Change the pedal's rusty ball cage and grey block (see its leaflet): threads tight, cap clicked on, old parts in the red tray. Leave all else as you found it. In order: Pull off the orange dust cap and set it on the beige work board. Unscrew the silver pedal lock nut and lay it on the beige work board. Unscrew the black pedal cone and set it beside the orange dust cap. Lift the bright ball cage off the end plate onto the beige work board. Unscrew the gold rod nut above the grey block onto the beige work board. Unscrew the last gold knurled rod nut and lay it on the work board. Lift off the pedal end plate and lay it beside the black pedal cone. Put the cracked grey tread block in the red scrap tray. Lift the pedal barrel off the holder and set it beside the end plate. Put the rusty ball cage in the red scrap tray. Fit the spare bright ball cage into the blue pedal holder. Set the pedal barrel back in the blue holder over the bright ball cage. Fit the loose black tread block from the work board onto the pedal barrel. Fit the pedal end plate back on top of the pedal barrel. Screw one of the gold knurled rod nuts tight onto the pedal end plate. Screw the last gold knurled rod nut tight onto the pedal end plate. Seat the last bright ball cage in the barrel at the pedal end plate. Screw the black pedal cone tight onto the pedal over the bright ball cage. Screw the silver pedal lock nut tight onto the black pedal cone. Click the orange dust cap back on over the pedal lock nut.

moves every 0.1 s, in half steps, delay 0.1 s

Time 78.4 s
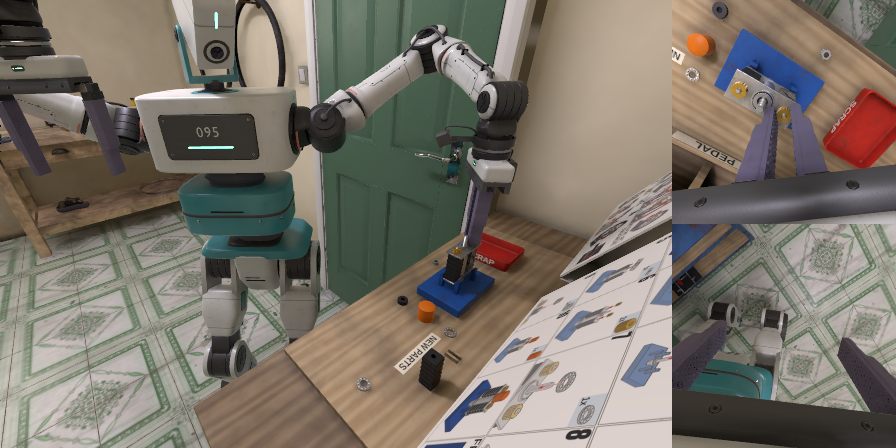C528 R387540375500600500400500504128e319495398 L567583387500600500494500600016e553494457

L500500500500390500500
L500500500500390500500
L500500500500398500510e489480488
L500500500500438500505
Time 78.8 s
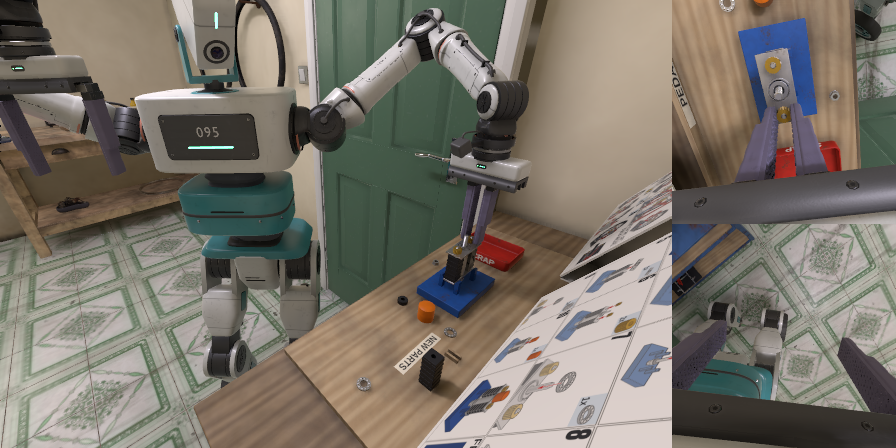C528 R387540375500600500400500504128e319495398 L567583387500600500424500565016e550487454

L500500500500490500500
L500500500500546500500
L500502500500590500500
L500502500500608500500
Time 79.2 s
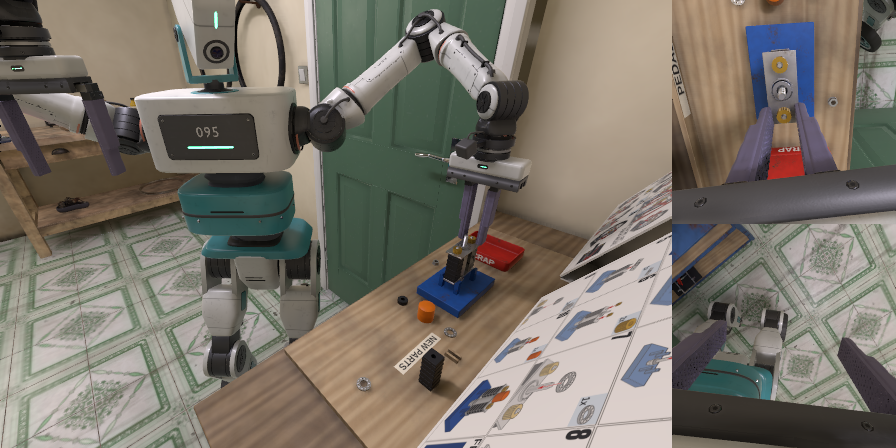C528 R387540375500600500400500504128e319495398 L567583387500600500443500582021e551491456

L500500500500610500500
L500500500500610500500
L500500500501610498500
L500500500501610498500
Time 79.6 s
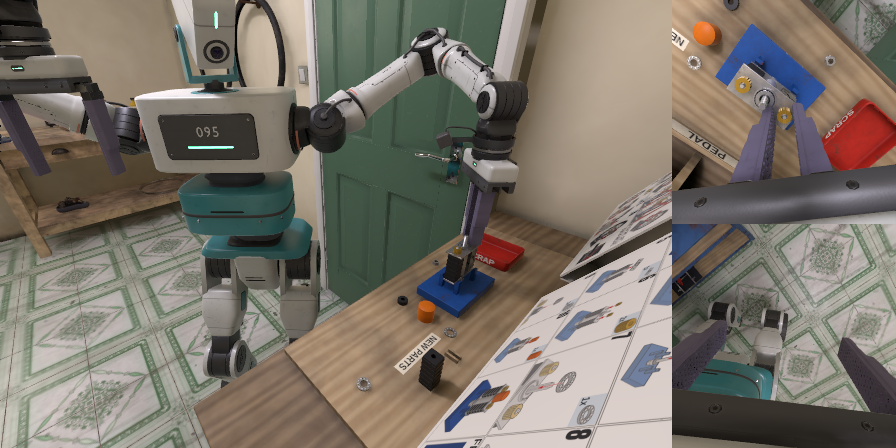C528 R387540375500600500400500504128e319495398 L567584387500600500522500597021e555498459

L500500500500610500500
L496500505502610501500
L497500503501612498500
L499500502501612498500
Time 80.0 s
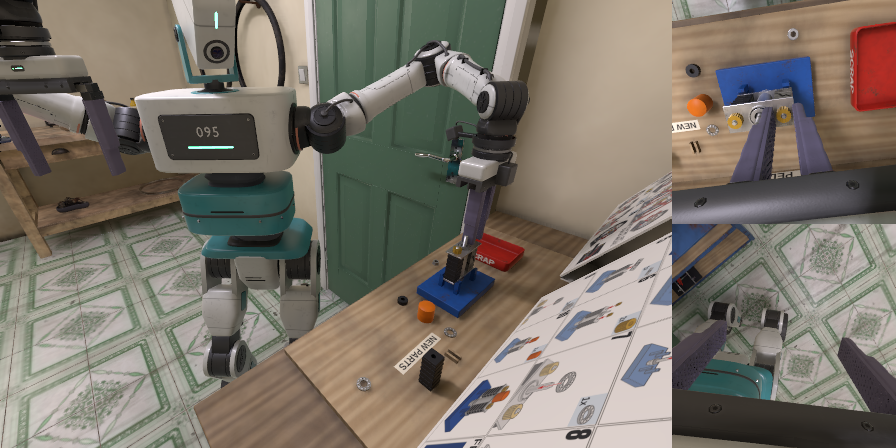C528 R387540375500600500400500504128e319495398 L567583387500600500587500549021e558504461

L500500500502610501500
L500500500502610501500
L500500500500610500500
L500500500500610500500
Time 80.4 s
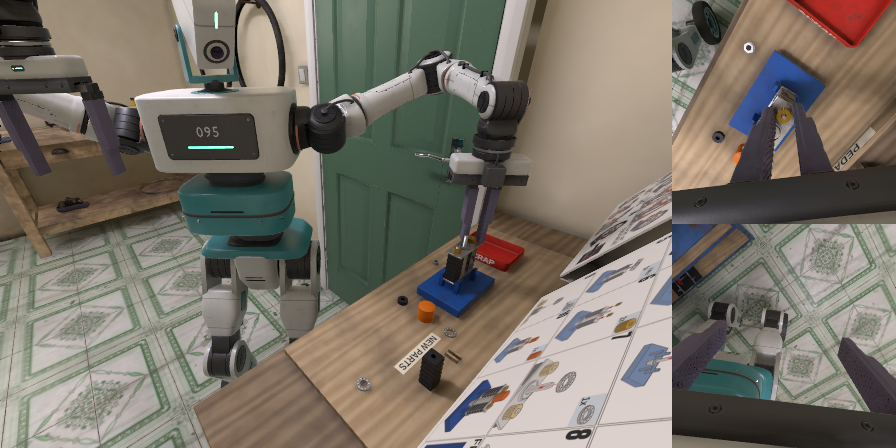C528 R387540375500600500400500504128e319495398 L567583387500600500595500468021e559509461

L500500500500610500500
L500500500500610500500
L500500500500610500500
L500500500500610500500
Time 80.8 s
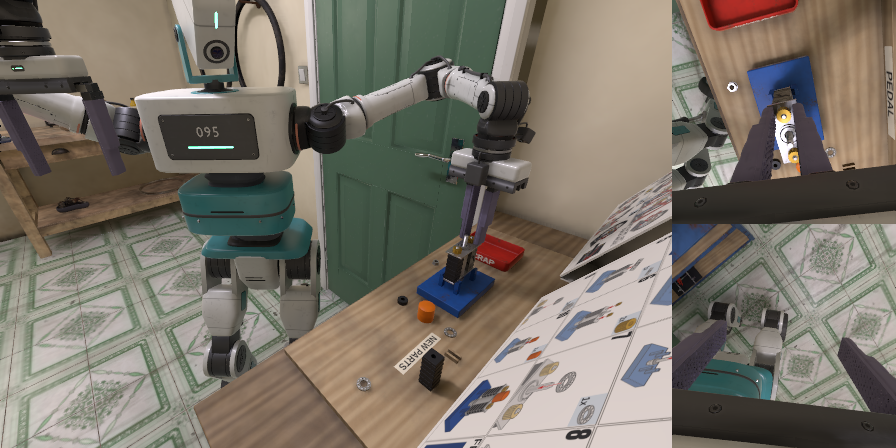C528 R387540375500600500400500504128e319495398 L567583387500600500541501409021e561512461

L500500500498610499500
L500500500498612499500
L500500500500612500500e506520499
L500500500500610500500
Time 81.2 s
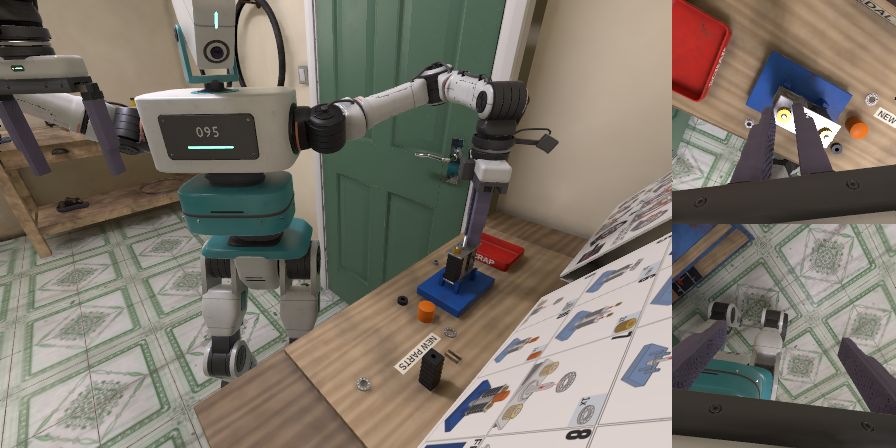C528 R387540375500600500400500504128e319495398 L567583387500600500459500409021e561516462

L500500500500602500479
L500500500500562500500
L500500500500510500500
L500500500500452500500
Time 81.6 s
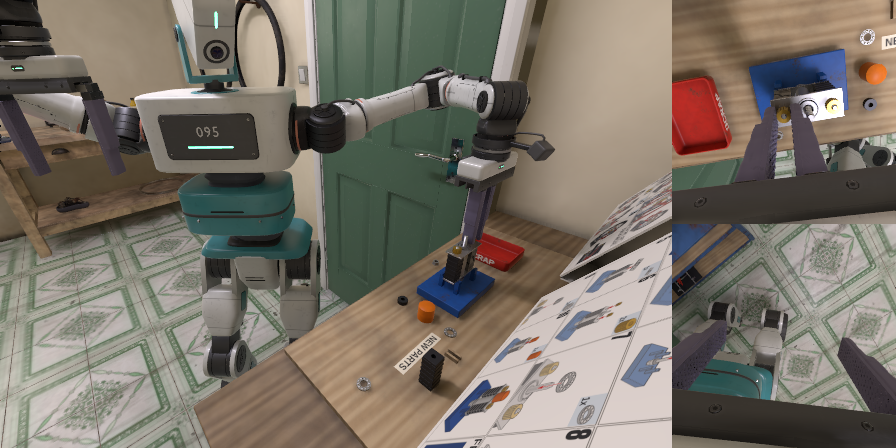C528 R387540375500600500400500504128e319495398 L567583387500600500423500436015e562517462

L500500500500410500500
L500500500500392500500
L500500500500390500500e497492500
L500500500500390500500
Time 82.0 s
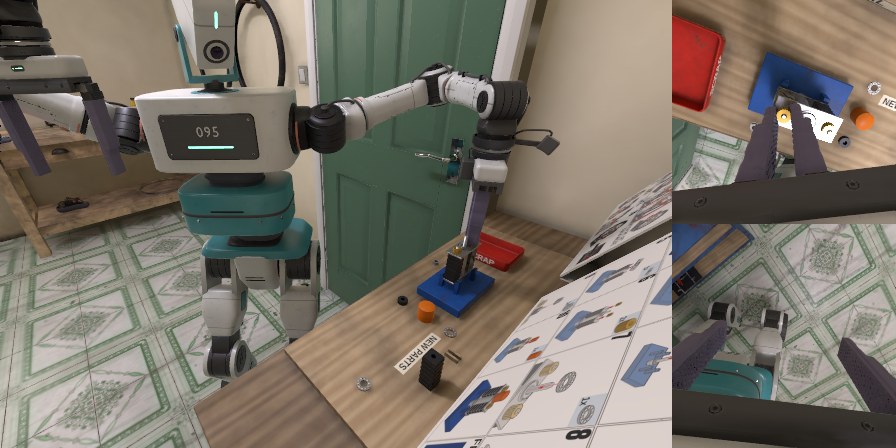C528 R387540375500600500400500504128e319495398 L567583387500600500487500401015e561515462

L500500500500390500500
L500502500500390500500
L500502500500390500500
L500502500502388501500
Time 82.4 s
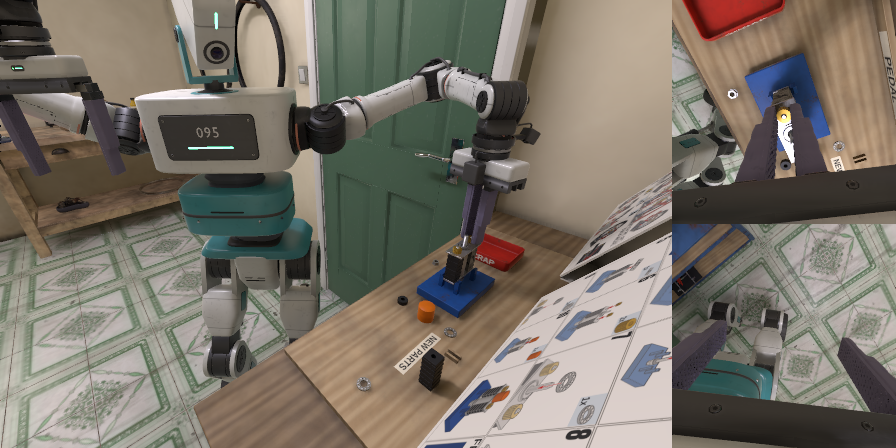C528 R387540375500600500400500504128e319495398 L567583387500600499564499423015e560511462

L500502500502388501500
L500502500500390500500
L500502500500390500500
L500502500500390500500e497488495
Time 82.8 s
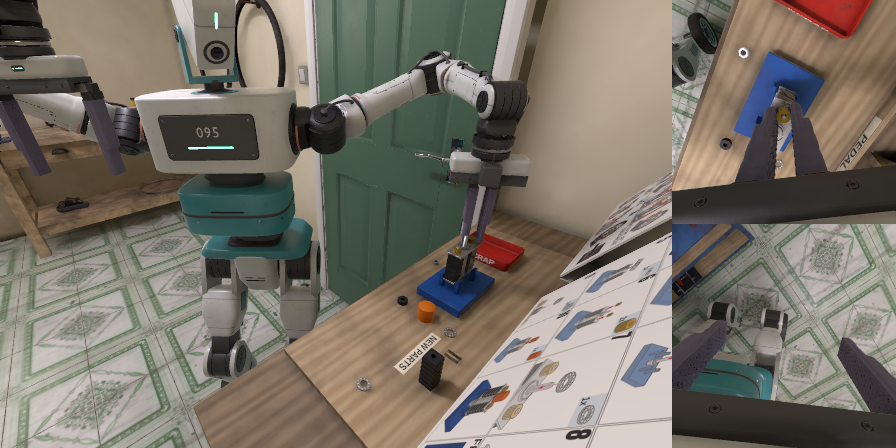C528 R387540375500600500400500504128e319495398 L567583387500600500600500496015e558507461

L500502500502390501500
L500502500500390500500
L500502500500390500500
L500502500500390500500
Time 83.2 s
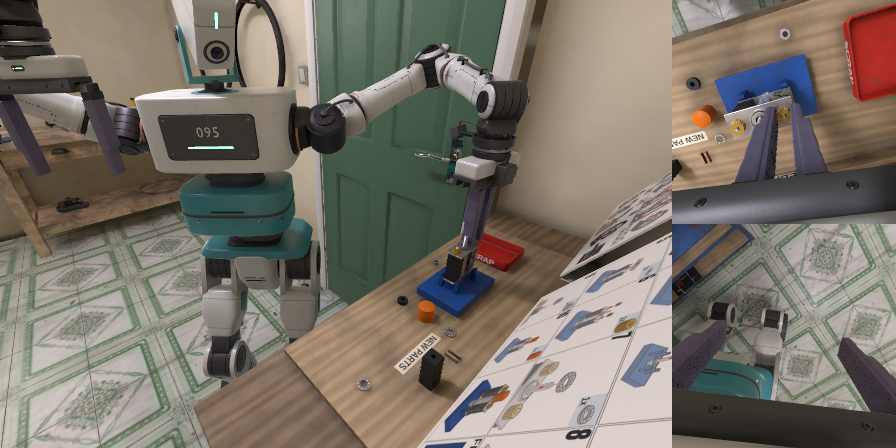C528 R387540375500600500400500504128e319495398 L567583387500600500570500571015e557503460

L500502500500388500500
L500502500500388500500
L500502500500390500500
L500502500500390500500
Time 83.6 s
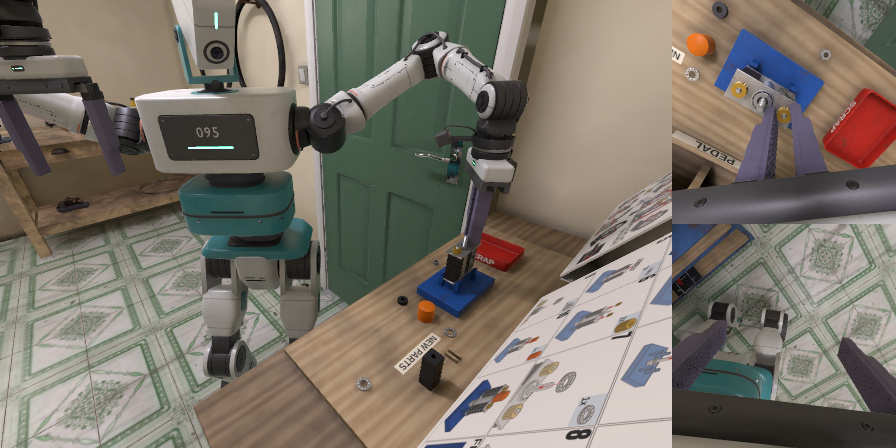C528 R387540375500600500400500504128e319495398 L567583387500600500494500600015e554497459

L500502500500390500500
L500502500500390500500
L500502500500398500510
L501502498500438500505
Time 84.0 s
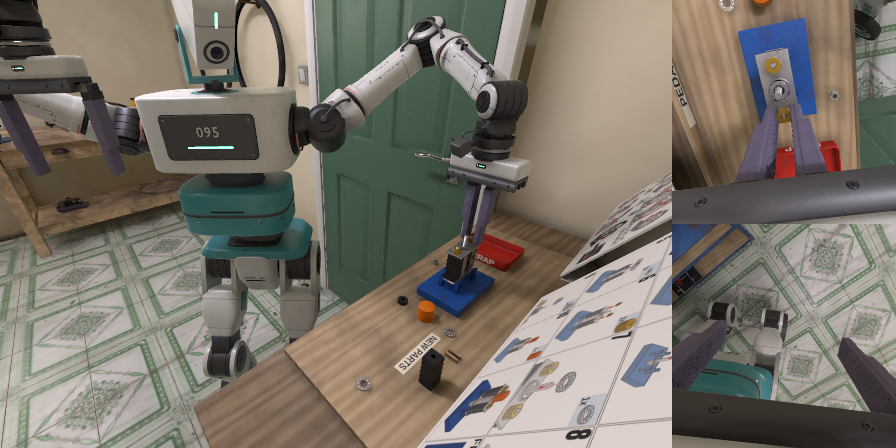C528 R387540375500600500400500504128e319495398 L567583387500600500424500565015e551490456

L501502498500482500500
hold
L500502500
hold
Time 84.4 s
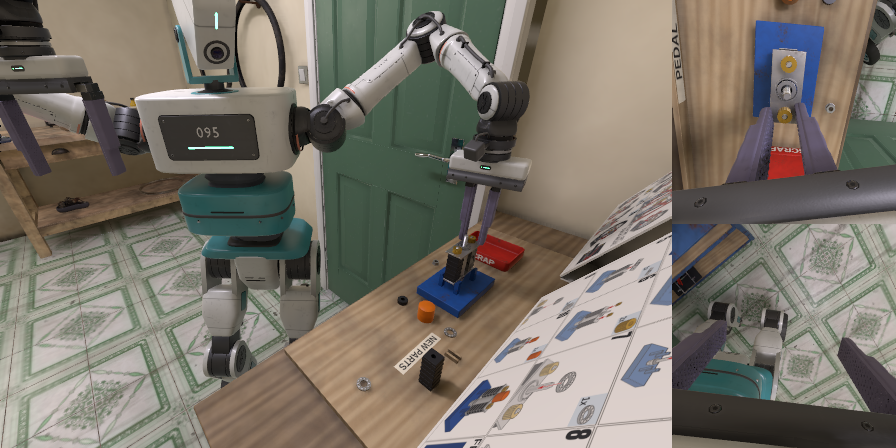C528 R387540375500600500400500504128e319495398 L567584387500600500419500558020e551489455

hold
hold
hold
L500500500500546500500
L500500500500592500500
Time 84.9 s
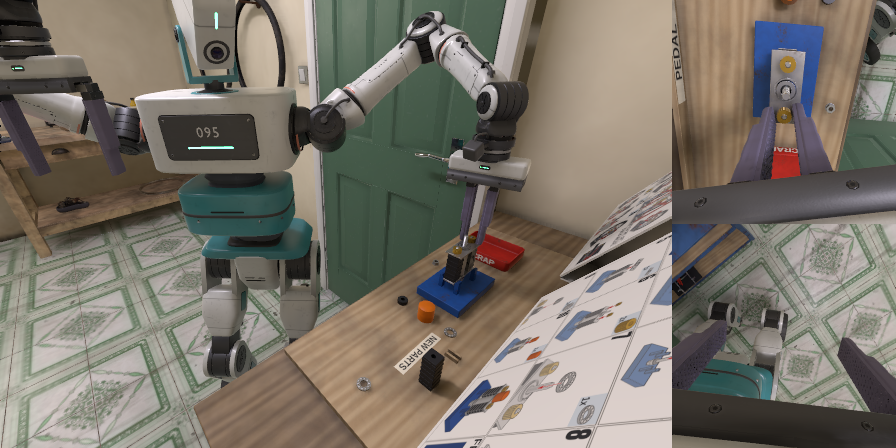C528 R387540375500600500400500504128e319495398 L567583387500600500427500569020e551491456

L500500500500610500500
L500500500500610500500
L500500500500610500500
L500500500500610500500
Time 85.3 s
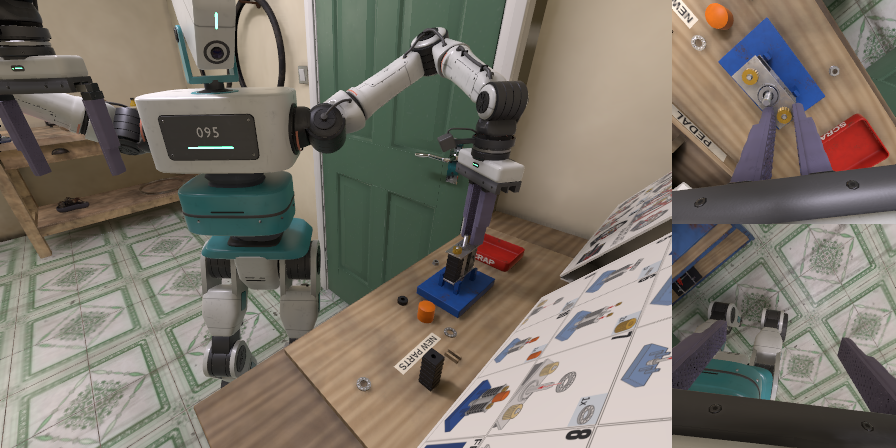C528 R387540375500600500400500504128e319495398 L567583387500600499502501600020e555498459

L500500500500610500500
L500500500501610498500
L499500502503612500500
L500500500500612500500
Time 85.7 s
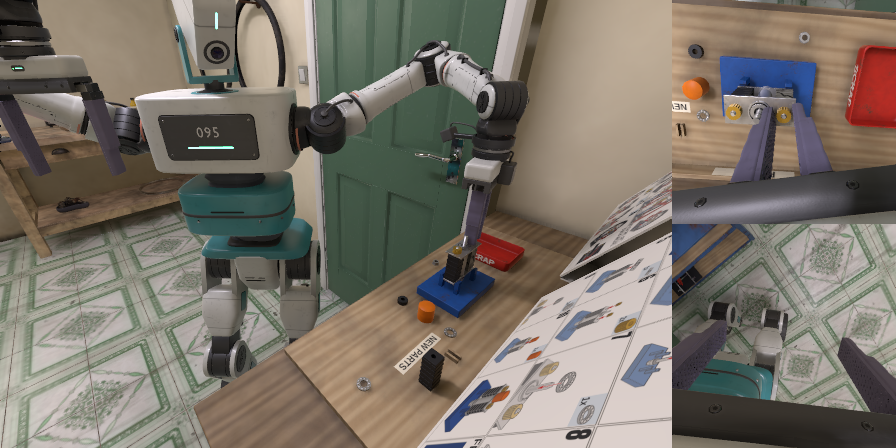C528 R387540375500600500400500504128e319495398 L567583387500600500575500566020e558504461

L500502500500610500500
L500500500501610498500
L500500500500610500500
L500500500500610500500
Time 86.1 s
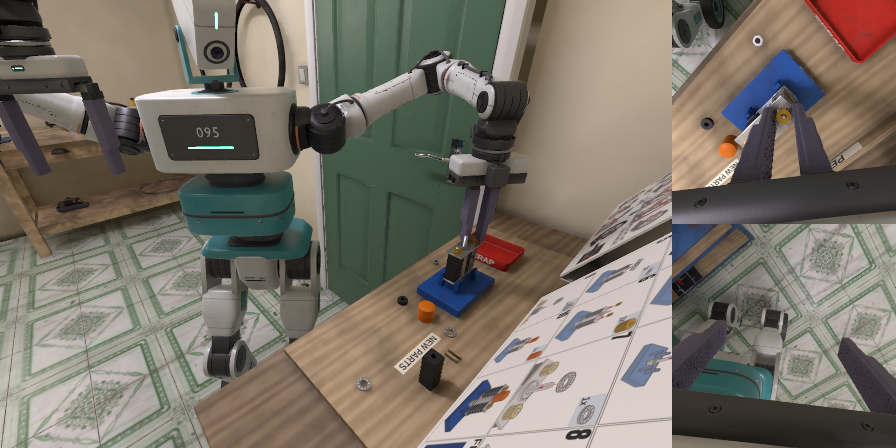C528 R387540375500600500400500504128e319495398 L567583387500600500599500489020e559509461

L500500500500610500500
L500500500500610500500
L500500500500610500500
L500500500500610500500
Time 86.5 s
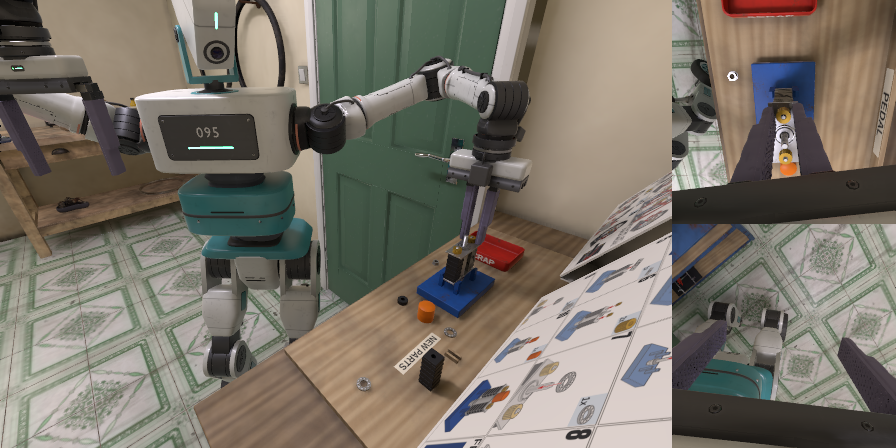C528 R387540375500600500400500504128e319495398 L567583387500600500559500419020e560512462

L500500500500610500500
L500500500500610500500
L500500500498612499500
L500500500498612499500
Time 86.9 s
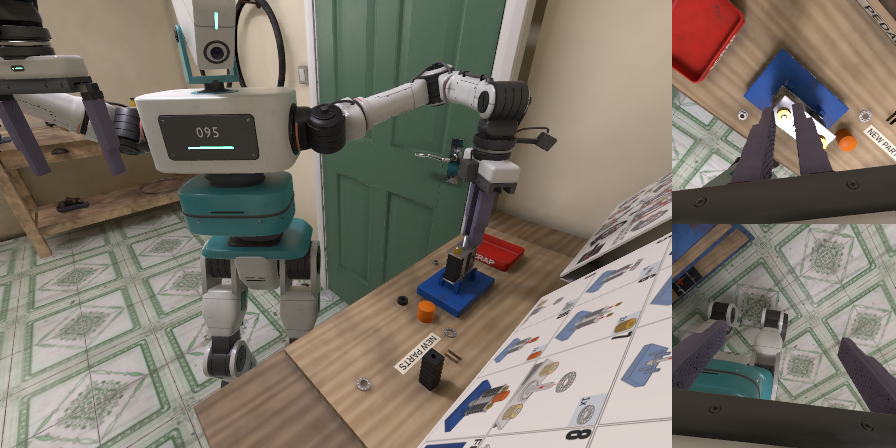C528 R387540375500600500400500504128e319495398 L567583387500600500479500402020e561515462

L500500500500610500500
L500500500500602500480
L500500500500562500500
L499500502500510500500
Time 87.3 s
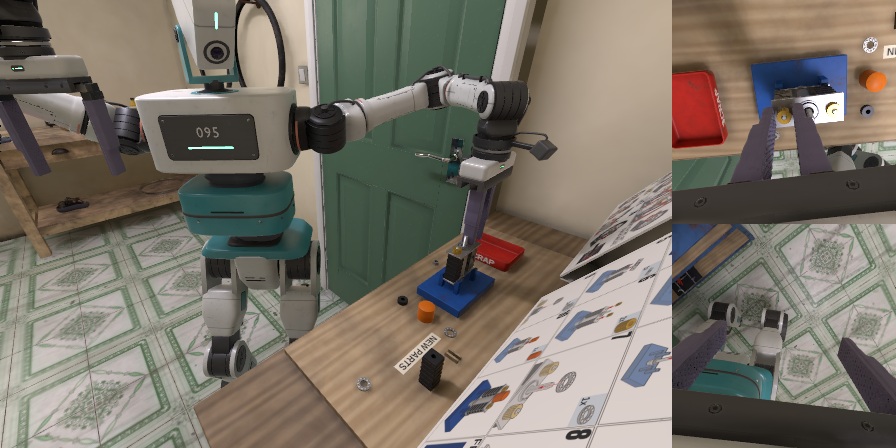C528 R387540375500600500400500504128e319495398 L567583387500600500422500437016e562517462

L500500500500452500500
L500500500500410500500e498494499
L500500500500392500500
L500500500500390500500
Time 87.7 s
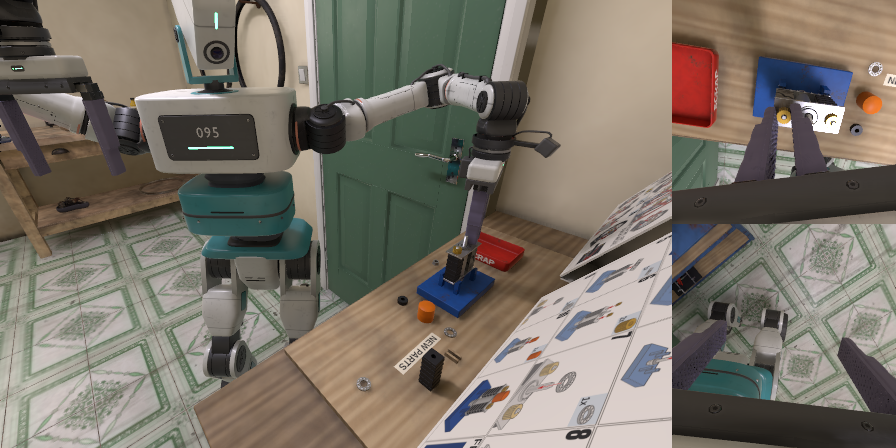C528 R387540375500600500400500504128e319495398 L567583387500600500467500406016e561516462

L500500500500390500500
L500500500500390500500
L500500500500390500500e497490500
L500500500500390500500
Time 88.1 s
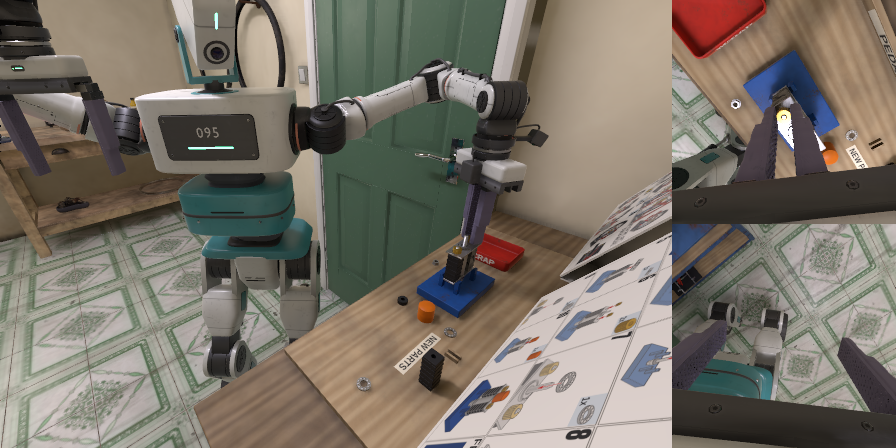C528 R387540375500600500400500504128e319495398 L567583387500600500547500412016e560513462

L500500500500388500500
L500502500500388500500
L500502500500390500500
L501502498500390500500
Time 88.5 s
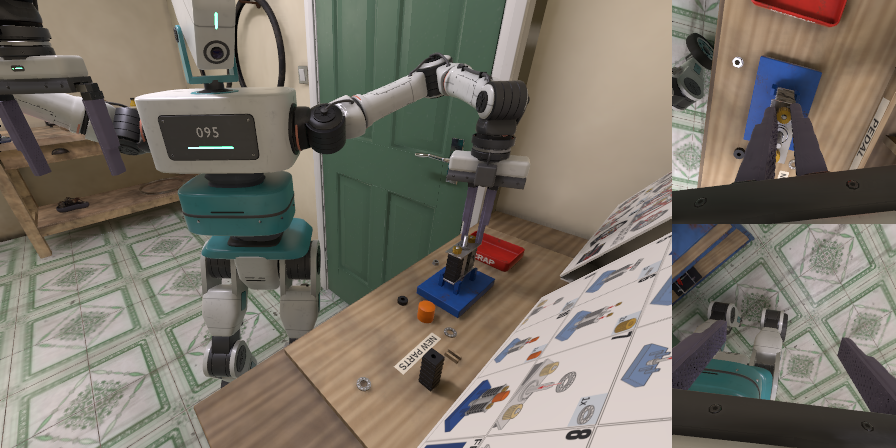C528 R387540375500600500400500504128e319495398 L567583387500600500597500476016e559509462

L501502498500390500500
L500502500500390500500
L500502500500390500500
L500502500500390500500
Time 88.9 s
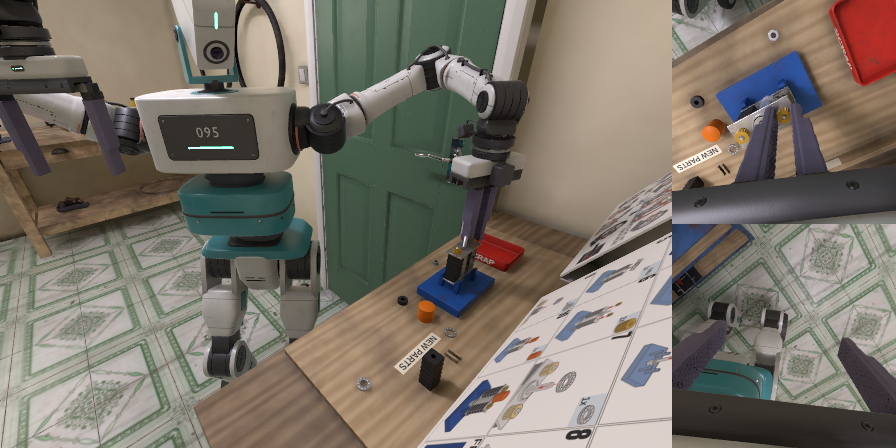C528 R387540375500600500400500504128e319495398 L567583387500600500583500555016e557504461

L500502500500388500500
L500502500500388500500
L500502500500390500500
L501502498500390500500e492478491
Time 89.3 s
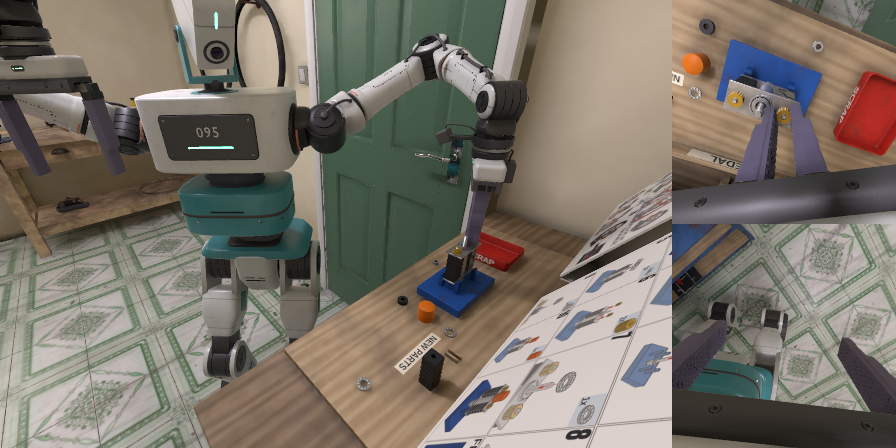C528 R387540375500600500400500504128e319495398 L567583387500600500515500599016e555498459

L500502500500390500500
L500502500500390500500
L500502500500390500500
L500502500500398500510
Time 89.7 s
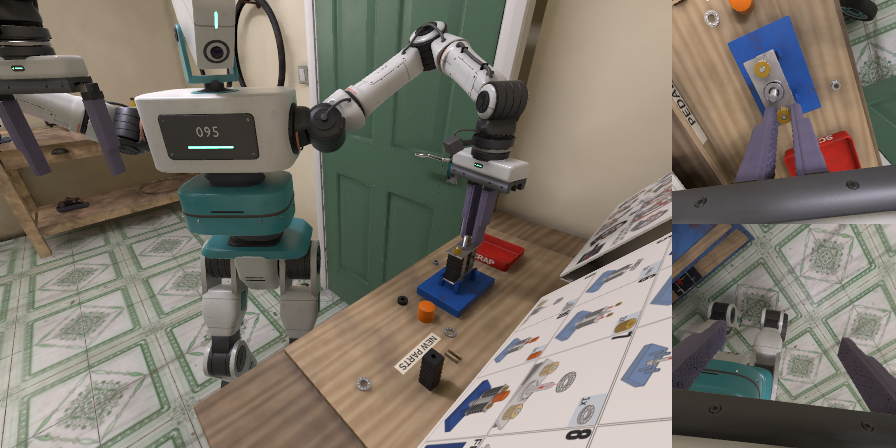C528 R387540375500600500400500504128e319495398 L567583387500600500437500578016e552492457

L500502500500438500505
L500502500500490500500
L500502500500546500500
L500500500500590500500
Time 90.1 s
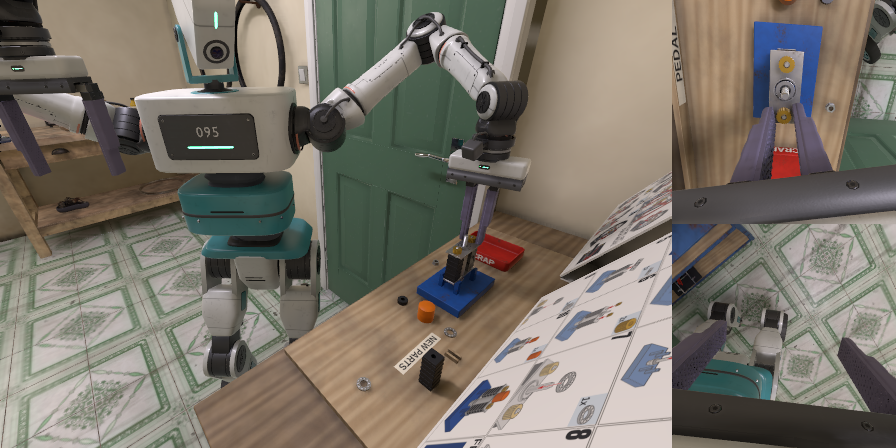C528 R387540375500600500400500504128e319495398 L567584387500600500428500569021e552491456

L501500498500608500500
L501500498500610500500
L500500500500610500500
L500500503501610498500
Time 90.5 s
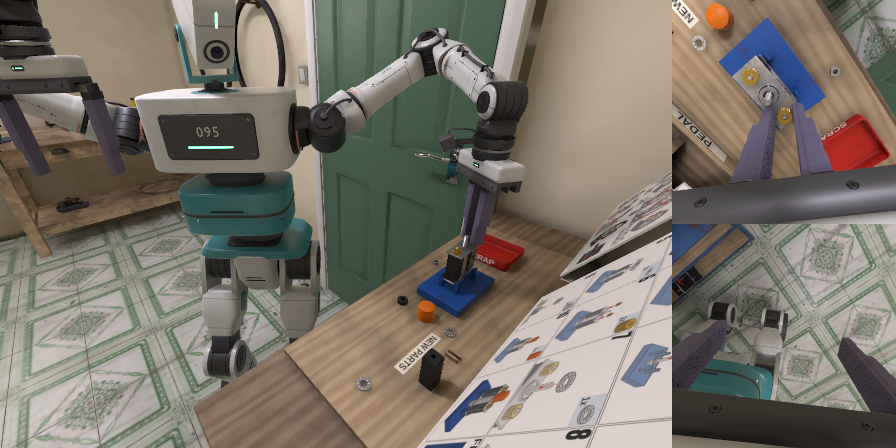C528 R387540375500600500400500504128e319495398 L567583387500600499502501600021e555498459

L502500501501610498500
L500500500500610500500
L500500500502612501500
L499500502500612500500
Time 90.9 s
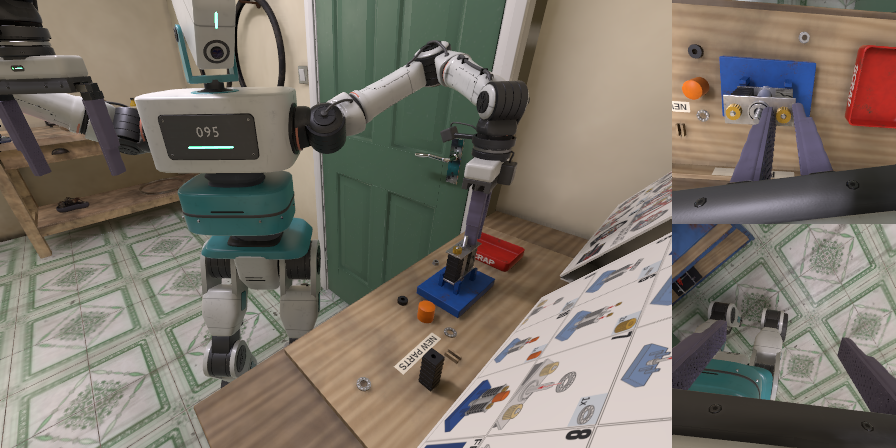C528 R387540375500600500400500504128e319495398 L567583387500600500575500566021e558504461

L500500500500610500500
L500500500501610498500
L500502500501610498500
L500502500500610500500
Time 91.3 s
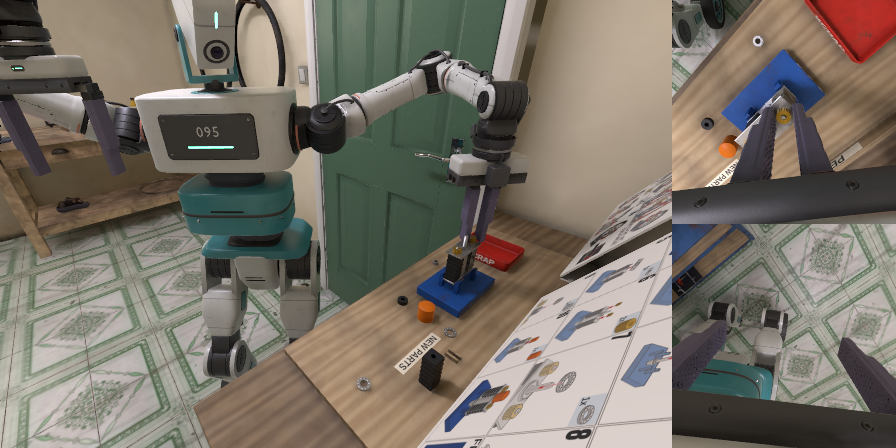C528 R387540375500600500400500504128e319495398 L567584387500600500599500489021e559509461

L500500500500610500500
L500498500500610500500
L498500499500610500500
L500500500500610500500
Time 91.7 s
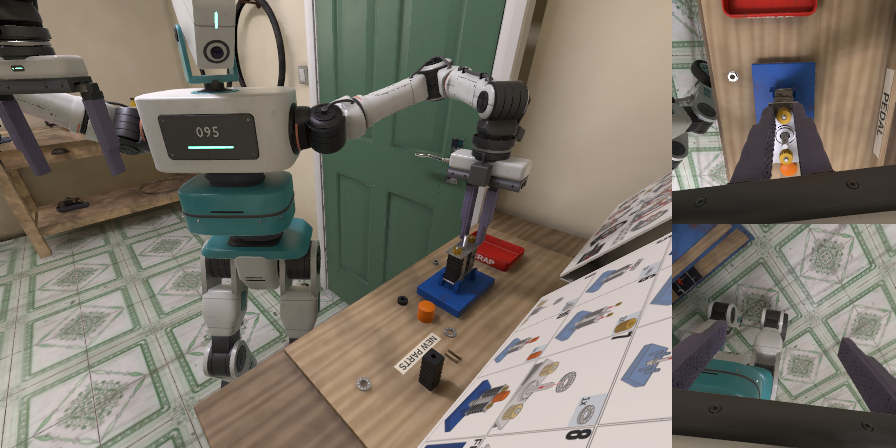C528 R387540375500600500400500504128e319495398 L567583387500600500559500419021e560512462

L500500500500610500500
L500500500500610500500
L500500500500610500500
L500500500500612500500e504520501
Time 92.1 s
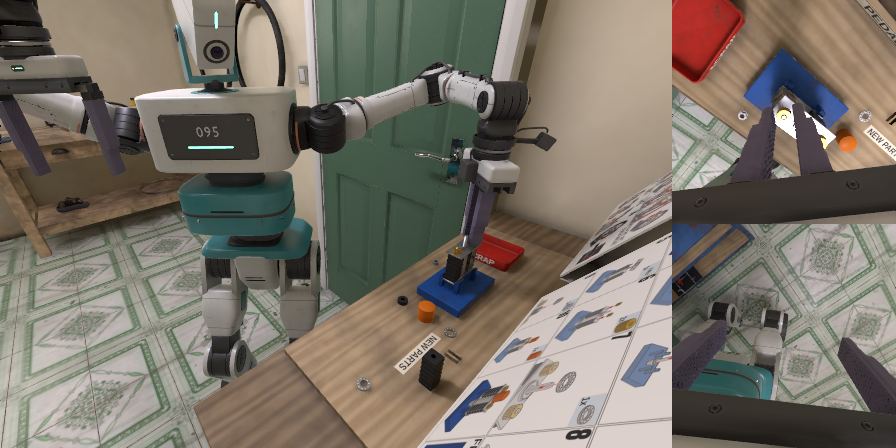C528 R387540375500600500400500504128e319495398 L567583387500600500480500402021e561515462

L500500500500612500500
L497500500500602500479
L500500500500560500500
hold
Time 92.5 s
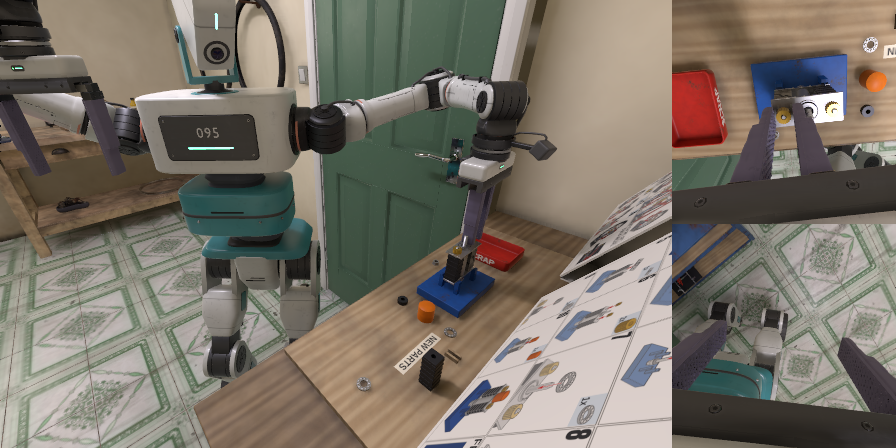C528 R387540375500600500400500504128e319495398 L567583387500600500422500437016e562518462

hold
L500500500500498500500
hold
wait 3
L500500500500454500500
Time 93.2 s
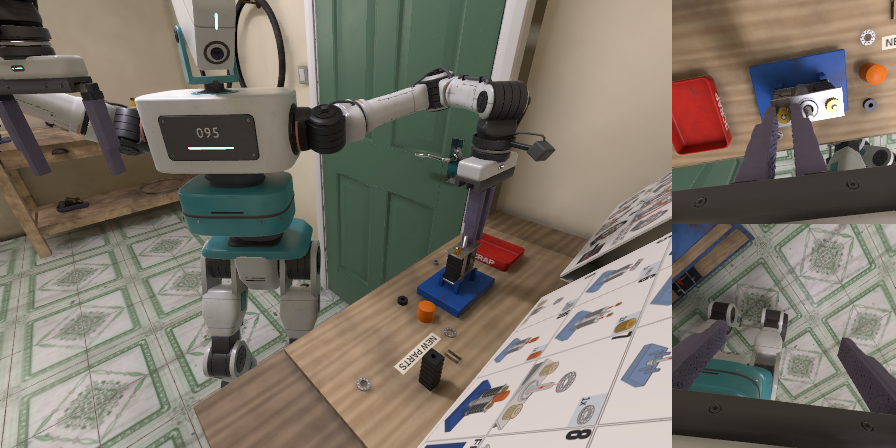C528 R387540375500600500400500504128e319495398 L567583387500600500422500437015e562518462

L500500500500408500500
L500500500500390500500
L500500500500390500500
L500500500500390500500e498492499
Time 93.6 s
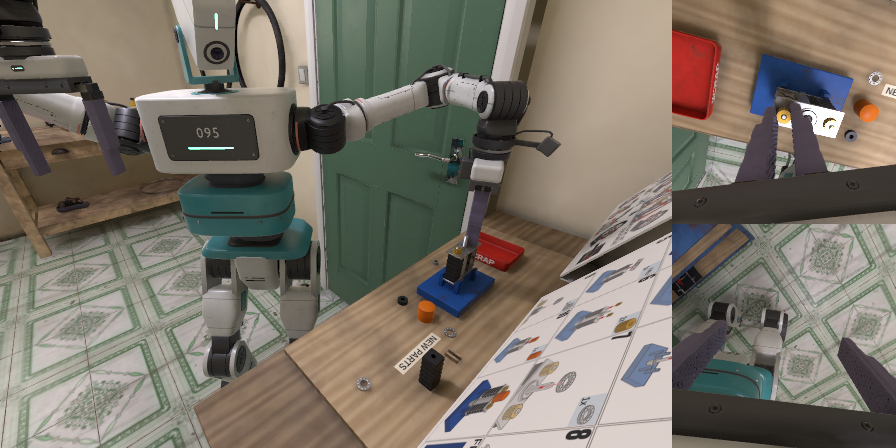C528 R387540375500600500400500504128e319495398 L567583387500600500477500403015e561515462

L500500500500390500500
L500500500500390500500
L500500500500388500500
L500500500500388500500
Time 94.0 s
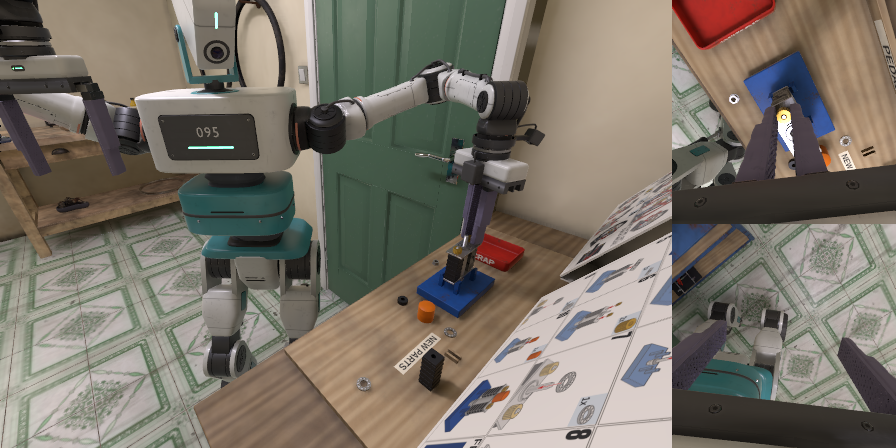C528 R387540375500600500400500504128e319495398 L567583387500600500556500417015e560512462

L500502500500390500500
L500502500500390500500
L500502500500390500500
L500502500502390501500
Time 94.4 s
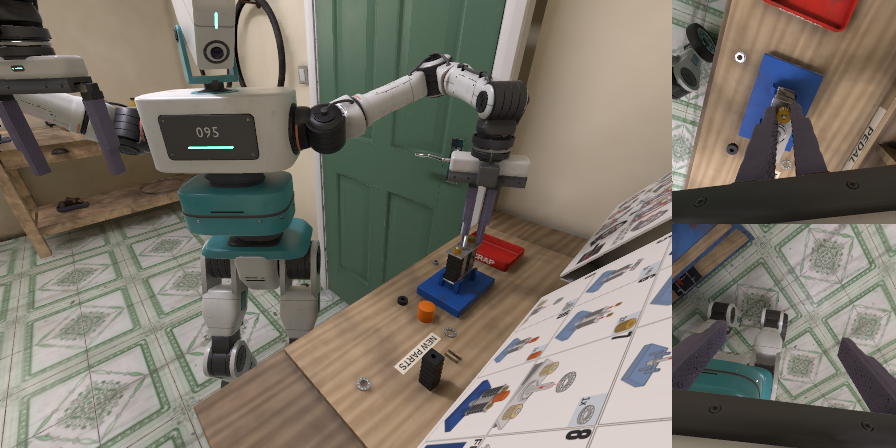C528 R387540375500600500400500504128e319495398 L567583387500600500599500486015e559508461

L500502500502390501500e495486496
L500502500500390500500
L500502500500390500500
L500502500500388500500
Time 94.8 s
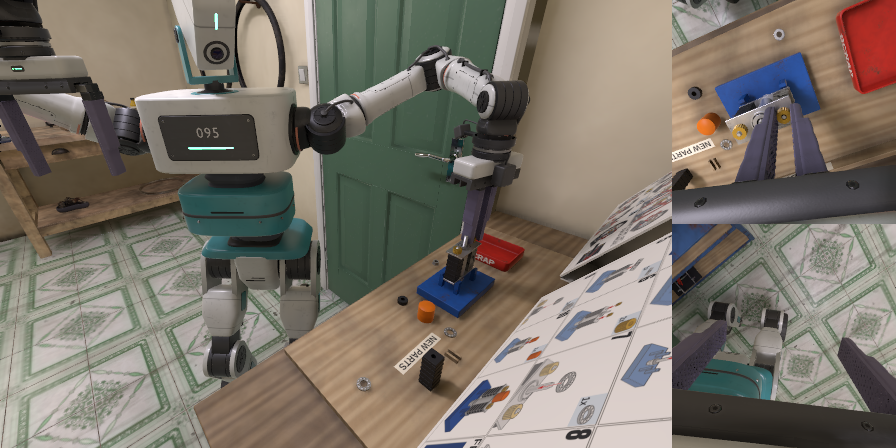C528 R387540375500600500400500504128e319495398 L567583387500600500577500564015e557504460

L500502500500388500500
L500502500500390500500
L500502500500390500500
L500502500500390500500
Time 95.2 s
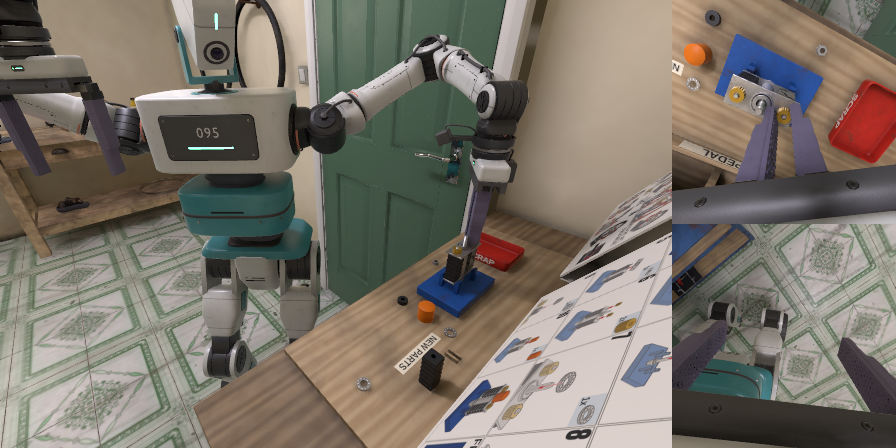C528 R387540375500600500400500504128e319495398 L567583387500600500505500600015e555498459

L500502500500390500500
L500502500500390500500
L501500498500396500500
L501494498500436500500
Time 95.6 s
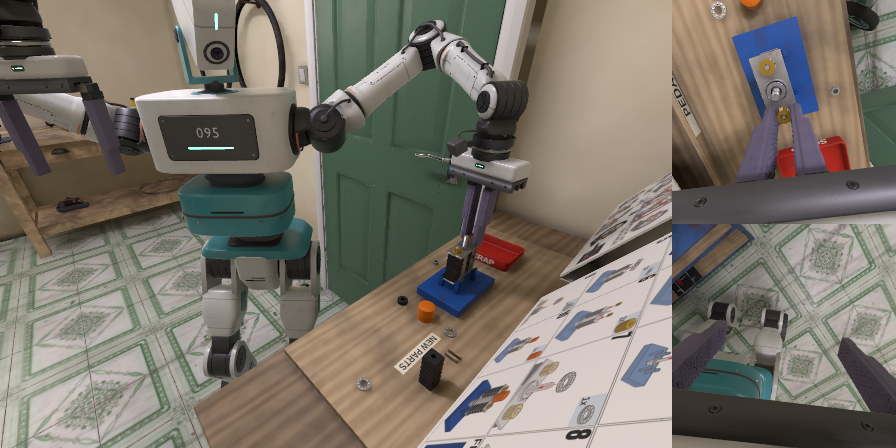C528 R387540375500600500400500504128e319495398 L567583387500600500430500571015e551491456

L500488500500478500500
L500490500
L500494500
hold
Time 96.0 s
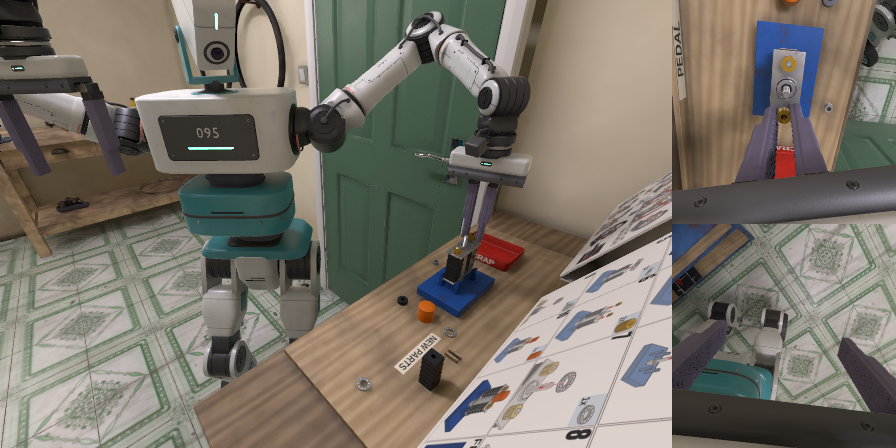C528 R387540375500600500400500504128e319495398 L567582387500600500417500556015e550489456

hold
L500480500
L501462498500508500500
L507464485500542500500
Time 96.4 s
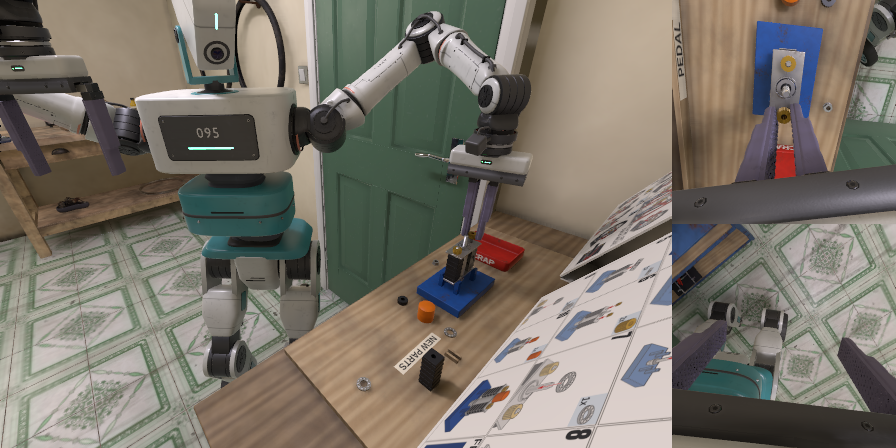C528 R387540375500600500400500504128e319495398 L567578387500600500418500557015e550489457

L515478469500578500500
L523492449500594500500
L528500440500596500500
L525514443500596500500
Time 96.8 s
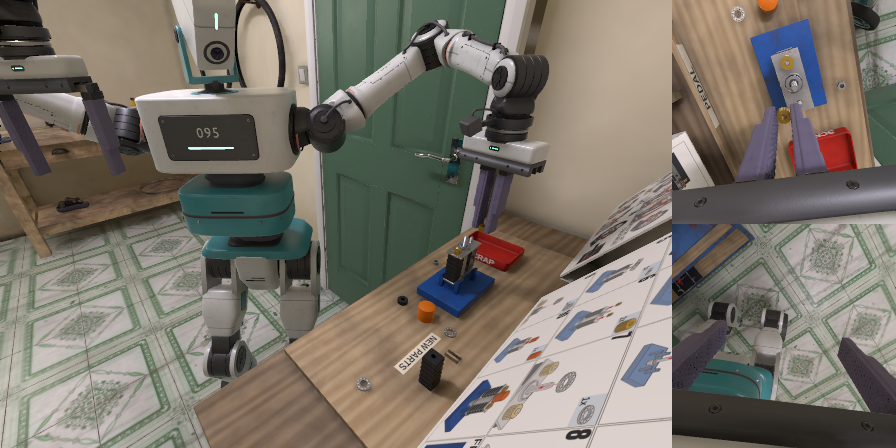C528 R387540375500600500400500504128e319495398 L571574379500600500462500593015e558498450

L523528449498598499500
L518546458498598499500
L514560470500596500500
L509568479500596500500
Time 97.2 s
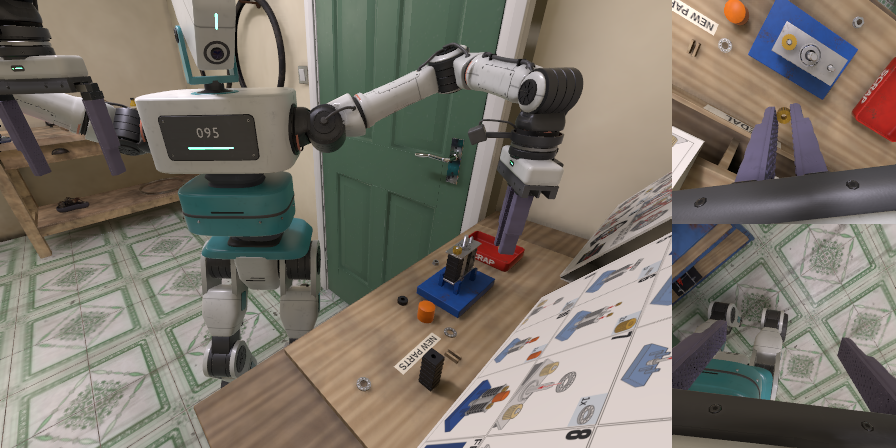C528 R387540375500600500400500504128e319495398 L575582368499600500534500594015e564510442

L507570485498598499500
L505572491498598499500
L502572494498596499500
L501572496498596499500
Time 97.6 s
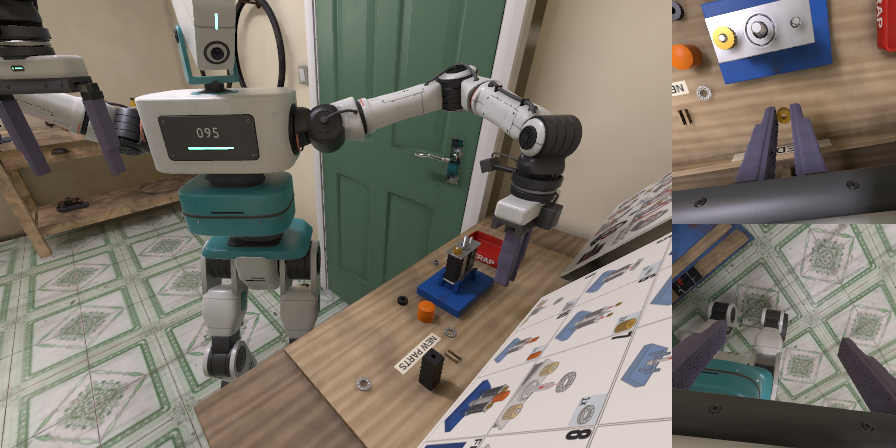C528 R387540375500600500400500504128e319495398 L577598366500600500588500547015e567517438

L501570498500590500500
L500556500500558500500
L501538498498524499510
L500518500498506499505
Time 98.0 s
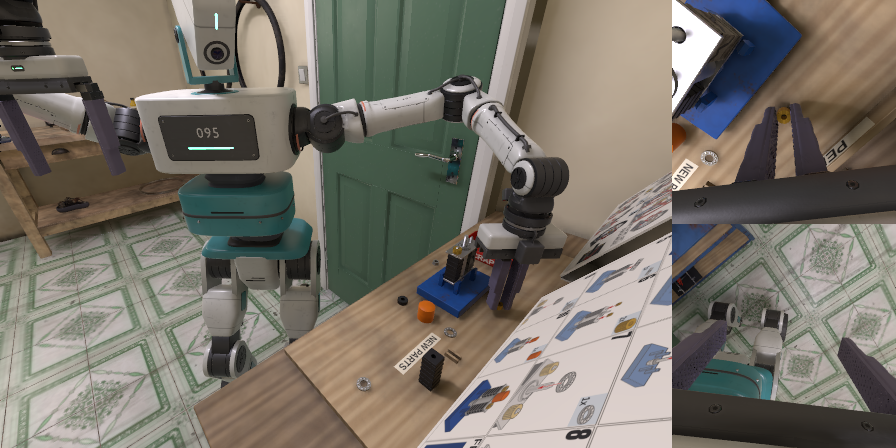C528 R387540375500600500400500504128e319495398 L577611365500600500600500496015e568521436

L500506500
hold
L500502500
hold
